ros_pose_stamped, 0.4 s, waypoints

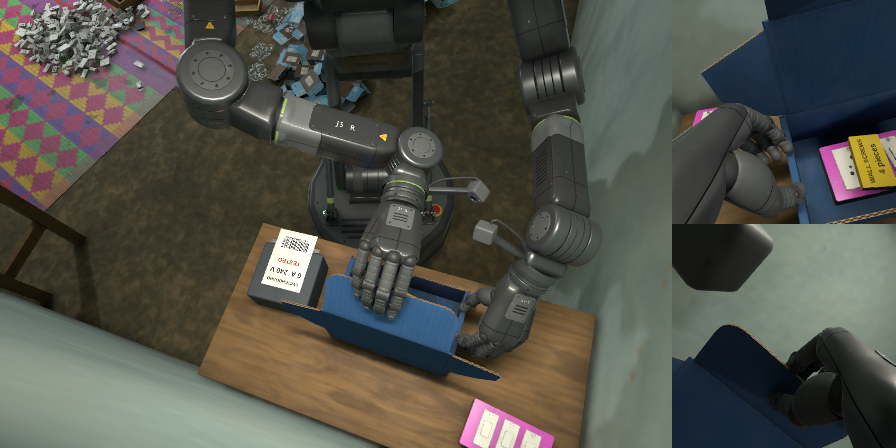R 610 47 255, 78 -25 -57, 58 -4 81, 0, tips 15 39 125, 21 53 126, 4 52 124, -13 50 122, -28 51 110. L 597 168 98, -11 -41 -91, -98 18 3, 33, tips 16 -22 125, 21 -71 125, 4 -71 125, -12 -71 122, -28 -73 109. Base. Camera 763 60 865, -41 -13 -90, -4 99 -13
right_pose: {position: {x: 0.6102, y: 0.0467, z: 0.2554}, orientation: {x: 0.677, y: 0.572, z: 0.246, w: 0.393}}
right_gripper: {position: 0.0000}
right_thumb: {thumb_x: 0.0153, thumb_y: 0.0386, thumb_z: 0.1246}
right_index: {index_x: 0.0212, index_y: 0.0531, index_z: 0.1257}
right_middle: {middle_x: 0.0039, middle_y: 0.0525, middle_z: 0.1240}
right_ring: {ring_x: -0.0126, ring_y: 0.0497, ring_z: 0.1222}
right_little: {little_x: -0.0282, little_y: 0.0514, little_z: 0.1099}
left_pose: {position: {x: 0.5970, y: 0.1677, z: 0.0980}, orientation: {x: 0.629, y: -0.746, z: 0.126, w: 0.177}}
left_gripper: {position: 0.0333}
left_thumb: {thumb_x: 0.0163, thumb_y: -0.0224, thumb_z: 0.1249}
left_index: {index_x: 0.0209, index_y: -0.0709, index_z: 0.1253}
left_middle: {middle_x: 0.0038, middle_y: -0.0706, middle_z: 0.1253}
left_ring: {ring_x: -0.0122, ring_y: -0.0710, ring_z: 0.1218}
left_little: {little_x: -0.0278, little_y: -0.0731, little_z: 0.1092}
base: {forward: 0.0000, left: 0.0000, turn_left: 0.000}

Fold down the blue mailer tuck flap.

right_pose: {position: {x: 0.5926, y: 0.0524, z: 0.2399}, orientation: {x: 0.617, y: 0.521, z: 0.313, w: 0.500}}
right_thumb: {thumb_x: 0.0163, thumb_y: 0.0535, thumb_z: 0.1194}
right_index: {index_x: 0.0199, index_y: 0.0435, index_z: 0.1229}
right_middle: {middle_x: 0.0040, middle_y: 0.0517, middle_z: 0.1242}
right_ring: {ring_x: -0.0120, ring_y: 0.0467, ring_z: 0.1209}
right_little: {little_x: -0.0274, little_y: 0.0496, little_z: 0.1093}
left_pose: {position: {x: 0.5966, y: 0.1672, z: 0.0941}, orientation: {x: 0.629, y: -0.747, z: 0.126, w: 0.176}}
left_gripper: {position: 0.0326}
left_thumb: {thumb_x: 0.0134, thumb_y: -0.0232, thumb_z: 0.1243}
left_index: {index_x: 0.0210, index_y: -0.0710, index_z: 0.1252}
left_middle: {middle_x: 0.0038, middle_y: -0.0707, middle_z: 0.1252}
left_ring: {ring_x: -0.0123, ring_y: -0.0709, ring_z: 0.1219}
left_little: {little_x: -0.0277, little_y: -0.0729, little_z: 0.1091}
